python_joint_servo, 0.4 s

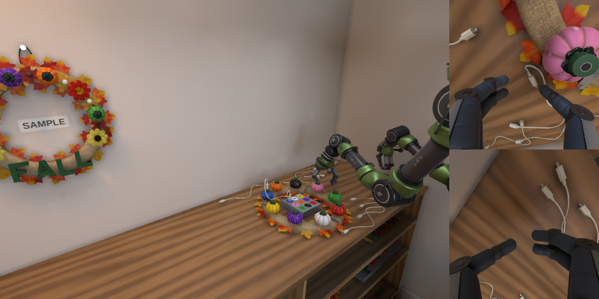R joints 11 1 121 -18 -83 -157, 492 -340 84, 3 -2 -100, -78 62 -4, 22, tips 0 -20 130, 12 19 131, -12 19 131. L joints -23 21 92 -27 -93 -114, 590 35 60, 0 -20 -98, 68 72 -14, 50, tips 0 34 146, 12 -33 147, -12 -33 147. Torso joints 612. Base. Camera -94 1071 630, 81 -49 -31, -53 -85 -3
right.servo_j([0.198, 0.013, 2.106, -0.314, -1.445, -2.736])
right.gripper.move(0.022)
right.move_thumb(0.000, -0.020, 0.130)
right.move_index(0.012, 0.019, 0.131)
right.move_middle(-0.012, 0.019, 0.131)
left.servo_j([-0.396, 0.359, 1.598, -0.474, -1.623, -1.983])
left.gripper.move(0.050)
left.move_thumb(0.000, 0.034, 0.146)
left.move_index(0.012, -0.033, 0.147)
left.move_middle(-0.012, -0.033, 0.147)
torso.move(0.612)
base.move(0.000, 0.000, 0.000)

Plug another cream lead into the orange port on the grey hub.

right.servo_j([0.198, 0.014, 2.106, -0.313, -1.446, -2.736])
right.move_middle(-0.012, 0.018, 0.131)
left.servo_j([-0.396, 0.407, 1.686, -0.481, -1.745, -2.047])
